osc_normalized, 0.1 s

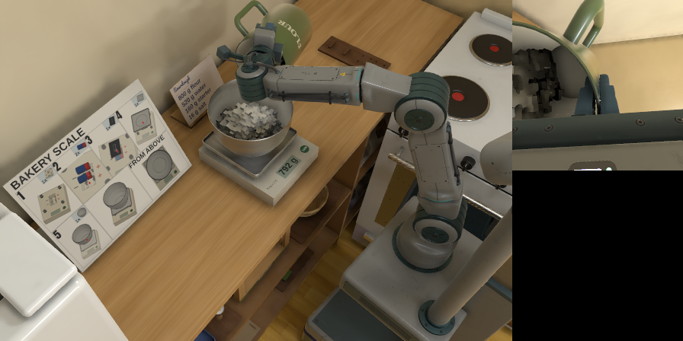R 626 22 376, 54 -82 -16, 4 -16 99, 5. Camera -37 769 1182, 40 -42 -82, -73 -69 0

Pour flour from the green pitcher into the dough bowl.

[0.008, -0.036, -0.009, 0.070, 0.027, 0.001, 1.00]
